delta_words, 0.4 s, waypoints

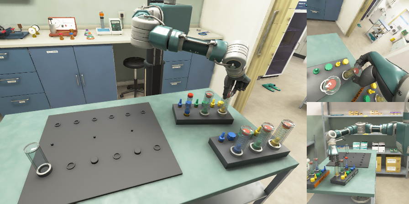R 335 354 591, 0 100 0, 74 0 67, 28, tips 16 24 125, 24 68 125, 6 67 125, -10 43 56, -22 42 51. Base. Camera 501, 2 57 82, 100 -4 0

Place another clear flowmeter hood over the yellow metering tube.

R away 2 cw 38 tipright 1 close 15t503522494i499489497m500491496r500499500l500500500 B500500500
